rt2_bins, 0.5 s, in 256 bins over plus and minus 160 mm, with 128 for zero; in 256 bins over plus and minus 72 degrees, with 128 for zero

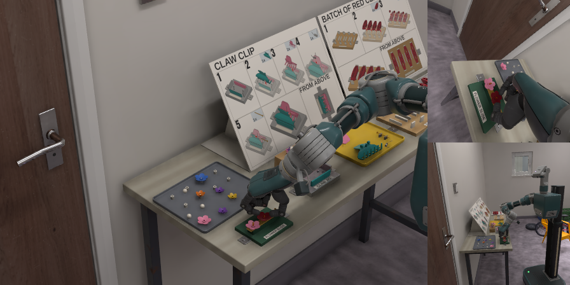R 460 46 28, 4 -9 -99, 90 43 0, 10, tips 17 29 106, 18 64 108, 7 43 70, -10 41 62, -22 40 56. Camera -207 1178 1056, 49 -69 -53, -82 -57 -2

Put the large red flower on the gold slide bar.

0 128 128 127 128 128 128 215 128 124 129 127 133 129 128 128 129 128 128 128 128 128 128
